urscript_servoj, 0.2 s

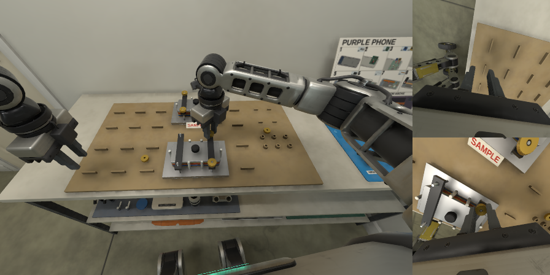R joints 72 26 -77 93 74 -96 28, 455 -85 90, 0 0 -100, 59 -80 0, 23. L joints 77 67 -78 118 85 -92 -48, 383 278 133, 0 0 -100, 99 -14 0, 28. Torso joints 365. Base. Head -10 50. Camera 116 -13 473, 63 -11 -77, -17 -99 0
servoj([1.2506, 0.4511, -1.3401, 1.6238, 1.2861, -1.6735, 0.4880]) # right
rq_move(201) # right
servoj([1.3438, 1.1610, -1.3635, 2.0516, 1.4894, -1.6115, -0.8312]) # left
rq_move(190) # left
set_torso([0.365])
set_base([0.000, 0.000, 0.0000])
set_head([-0.1689, 0.8711])

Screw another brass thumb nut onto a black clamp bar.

servoj([1.2107, 0.4388, -1.2888, 1.6186, 1.2510, -1.7066, 0.9640]) # right
rq_move(222) # right
servoj([1.3437, 1.1611, -1.3634, 2.0508, 1.4894, -1.6114, -0.8321]) # left
set_base([0.000, 0.000, -0.0002])
